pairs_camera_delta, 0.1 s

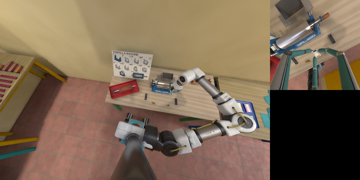R 353 17 888, 0 36 93, 33 88 -34, 29, tips 0 -21 199, 18 11 200, -18 10 199. Base. Camera 1019, -1 -36 -93

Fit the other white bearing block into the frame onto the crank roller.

position x=+27 y=-46 z=-19 rotation rx=-0.1 ry=+0.3 rz=+0.2 grip=-2 thumb thumb_x=+0 thumb_y=+1 thumb_z=+0 index index_x=-2 index_y=-1 index_z=+0 middle middle_x=+1 middle_y=+0 middle_z=+0 | base forward=+0 left=+0 turn_left=+0.0
